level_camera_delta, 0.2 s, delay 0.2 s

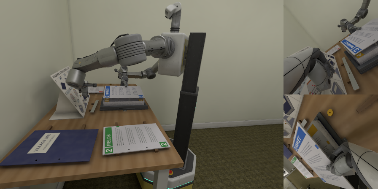R -115 316 1140, 39 3 -92, -15 99 -3, 0, tips 18 46 133, 26 61 134, 7 58 134, -11 47 60. L -341 308 849, -9 93 36, 23 37 -90, 0, tips 22 -47 87, 19 -51 134, 6 -47 80, -11 -43 72. Base. Camera 1180, 2 31 95, 100 -6 0

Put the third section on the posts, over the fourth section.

R500503501499500500500t507537478i496483493m497482489r500499500 L500500500t500500499i500499500m500501501r500500500 B500500500
